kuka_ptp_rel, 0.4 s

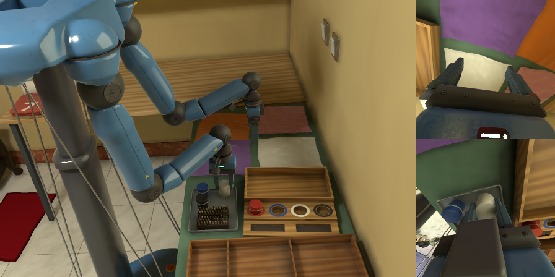R joints -41 4 97 0 -101 -40, 365 36 829, 0 0 -100, 99 -14 0, 42. L joints 9 14 97 0 -111 -9, 508 287 899, 0 0 -100, 0 100 0, 94. Torso joints 725. Base. Camera 345 -1132 1798, -1 84 -54, 100 -4 -9

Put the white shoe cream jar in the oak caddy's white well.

R: PTP_REL {A1 3.43, A2 2.54, A3 5.58, A4 0.02, A5 -8.15, A6 -3.41}
R: GRIP(37.2)
L: PTP_REL {A1 -0.03, A2 0.08, A3 -0.16, A4 -0.01, A5 0.04, A6 0.03}
